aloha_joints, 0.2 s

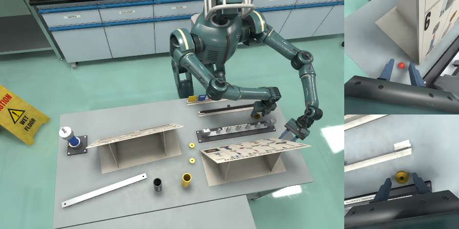R joints 90 -9 -102 67 -85 79 -91, 446 119 29, 0 -1 -100, 23 97 -1, 57. L joints 83 31 -93 56 -68 60 -51, 640 166 34, 19 -47 -86, -93 -37 0, 40. Torso joints 281. Base. Camera 843 -604 1170, -44 20 -88, 36 93 3
[1.442, 0.544, -1.616, 0.979, -1.190, 1.045, -0.894, 0.36, 1.576, -0.163, -1.783, 1.163, -1.482, 1.384, -1.594, 0.52, 0.281, 0.000, 0.000, 0.000]

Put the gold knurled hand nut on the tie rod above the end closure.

[1.421, 0.537, -1.616, 0.969, -1.194, 1.028, -0.905, 0.36, 1.556, -0.169, -1.796, 1.152, -1.494, 1.367, -1.597, 0.52, 0.281, 0.000, 0.000, 0.000]
